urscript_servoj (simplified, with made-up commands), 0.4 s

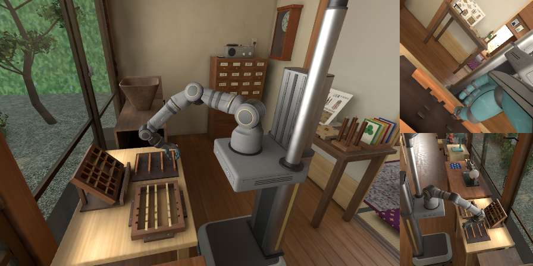R joints 46 75 33 71 134 -92 -1, 364 -217 46, -14 0 -99, -99 2 14, 15, tips 12 26 104, 18 53 105, 3 53 106. Torso joints 569. Base. Camera 424 675 649, -20 -87 -45, -98 21 2
servoj([0.8115, 1.3065, 0.5798, 1.2391, 2.3308, -1.6092, -0.0100])
rq_move(209)
set_thumb([0.012, 0.026, 0.104])
set_index([0.018, 0.053, 0.105])
set_middle([0.003, 0.053, 0.106])
set_torso([0.569])
set_base([0.000, 0.000, 0.0000])

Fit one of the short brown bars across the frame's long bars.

servoj([0.7955, 1.3552, 0.5685, 1.1859, 2.3204, -1.6036, -0.0209])
set_middle([0.003, 0.053, 0.105])
set_base([0.000, 0.000, -0.0001])
